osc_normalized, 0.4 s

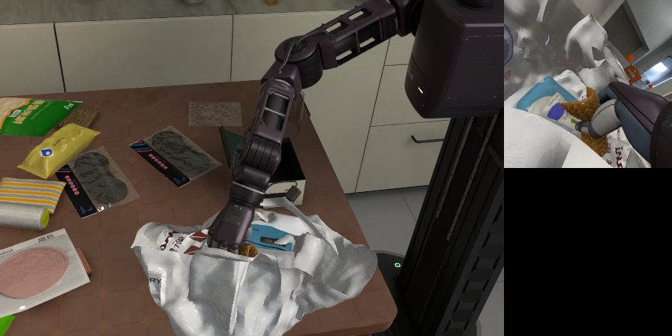R 520 270 855, 9 10 -99, 53 84 14, 8, tips 13 22 105, 18 43 106, 4 43 105, -11 40 102, -23 40 92. Base. Camera 631 995 1720, -14 -74 -65, -99 13 6

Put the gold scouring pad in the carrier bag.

[0.000, -0.001, -0.059, 0.000, 0.000, 0.000, 1.00, 0.000, 0.000, 0.000, 0.000, 0.000, 0.000, 0.000, 0.000, 0.000, 0.000, 0.000, 0.000, 0.000, 0.000, 0.000, 0.000, 0.000, 0.000]
